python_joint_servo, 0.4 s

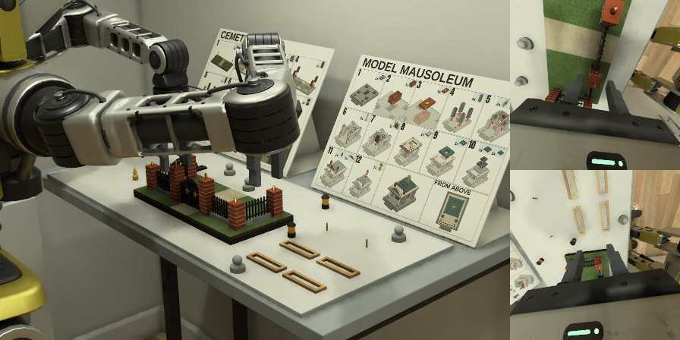R joints 108 65 -97 119 -79 94 -41, 369 -262 150, 0 0 -100, -100 -9 0, 42. L joints 102 19 -99 107 100 -82 -3, 368 17 105, 0 0 -100, -100 0 0, 42. Torso joints 397. Base. Camera -445 -1271 618, 58 74 -33, 78 -63 -3
right.servo_j([1.889, 1.136, -1.698, 2.085, -1.371, 1.649, -0.713])
right.gripper.move(0.042)
left.servo_j([1.785, 0.332, -1.724, 1.872, 1.740, -1.434, -0.060])
left.gripper.move(0.042)
torso.move(0.397)
base.move(0.000, 0.000, 0.000)

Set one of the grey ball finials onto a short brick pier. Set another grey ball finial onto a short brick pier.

right.servo_j([1.912, 1.286, -1.726, 2.269, -1.386, 1.644, -1.164])
left.servo_j([1.827, 0.356, -1.697, 1.796, 1.796, -1.484, -0.022])
